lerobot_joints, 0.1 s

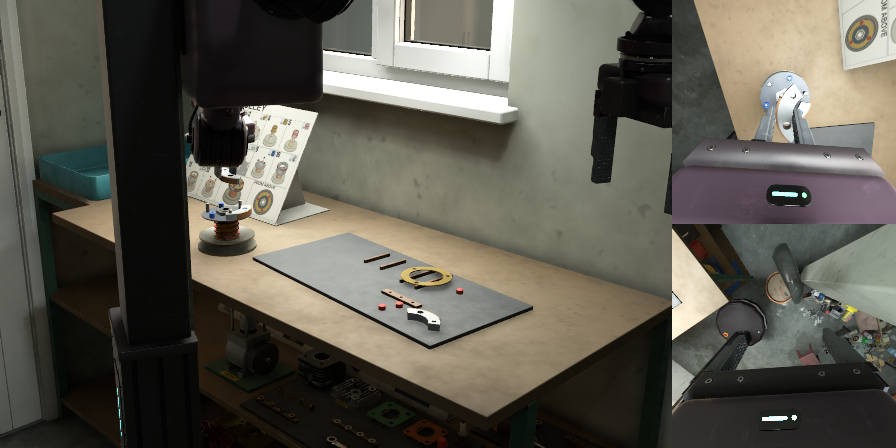R joints 147 4 125 116 31 36 148, 343 -494 1227, 0 0 -100, 0 -100 0, 110. L joints -5 0 83 103 -42 -89 59, 136 621 986, -4 23 -97, 99 16 -1, 24. Torso joints 940. Base. Camera -236 -1201 1466, 31 90 -31, 94 -33 0
{"right_j1.pos": 146.7, "right_j2.pos": 4.2, "right_j3.pos": 125.0, "right_j4.pos": 116.0, "right_j5.pos": 30.9, "right_j6.pos": 36.1, "right_j7.pos": 148.3, "right_grip.pos": 100, "left_j1.pos": -4.6, "left_j2.pos": 0.0, "left_j3.pos": 83.1, "left_j4.pos": 102.7, "left_j5.pos": -42.0, "left_j6.pos": -89.1, "left_j7.pos": 58.7, "left_grip.pos": 22, "t1.pos": 939.8, "forward.pos": 0.0, "left.pos": 0.0, "turn_left.pos": 0.0}

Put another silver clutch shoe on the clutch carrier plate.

{"right_j1.pos": 146.6, "right_j2.pos": 4.3, "right_j3.pos": 125.0, "right_j4.pos": 116.0, "right_j5.pos": 30.9, "right_j6.pos": 36.1, "right_j7.pos": 148.4, "right_grip.pos": 100, "left_j1.pos": -4.5, "left_j2.pos": 0.5, "left_j3.pos": 89.1, "left_j4.pos": 97.5, "left_j5.pos": -43.6, "left_j6.pos": -86.0, "left_j7.pos": 53.5, "left_grip.pos": 1, "t1.pos": 939.9, "forward.pos": 0.0, "left.pos": -0.1, "turn_left.pos": 0.0}
